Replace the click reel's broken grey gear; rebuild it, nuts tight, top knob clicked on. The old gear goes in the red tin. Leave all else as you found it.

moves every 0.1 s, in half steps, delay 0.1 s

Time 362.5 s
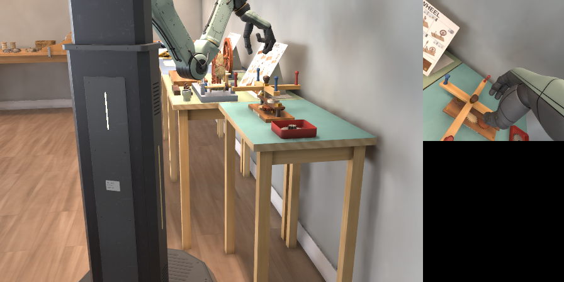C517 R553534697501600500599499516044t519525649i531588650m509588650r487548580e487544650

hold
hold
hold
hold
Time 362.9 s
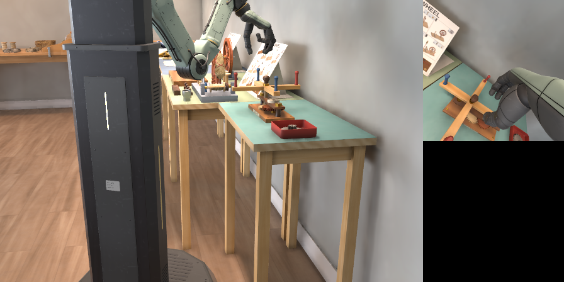C517 R553534697501600500599499516044t519525649i531588650m509588650r487548580e487544650

hold
hold
hold
hold
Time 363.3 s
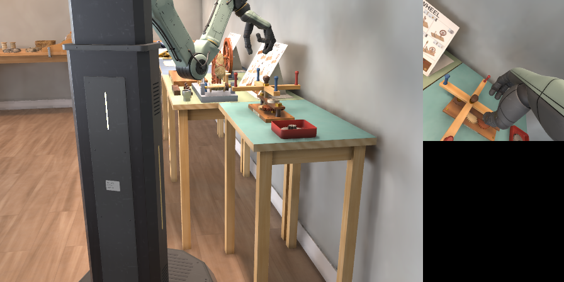C517 R553534697501600500599499516044t519525649i531588650m509588650r487548580e487544650

done
